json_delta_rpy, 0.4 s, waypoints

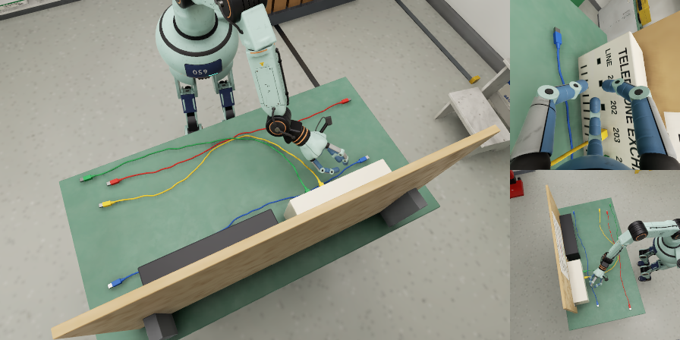R 601 363 101, 50 73 -46, 84 -29 45, 26, tips 0 -21 146, 18 11 146, -18 11 146. Base. Camera 972 -43 1018, -40 13 -91, 22 97 4

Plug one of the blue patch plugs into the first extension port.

{"arm": {"position": {"x": -15.0, "y": 39.7, "z": -12.7}, "rotation": {"roll": -0.1, "pitch": 0.6, "yaw": 25.5}, "thumb": {"thumb_x": 0.0, "thumb_y": 0.1, "thumb_z": -0.1}, "index": {"index_x": -0.7, "index_y": -0.8, "index_z": 0.1}, "middle": {"middle_x": -0.3, "middle_y": 0.2, "middle_z": 0.0}}}
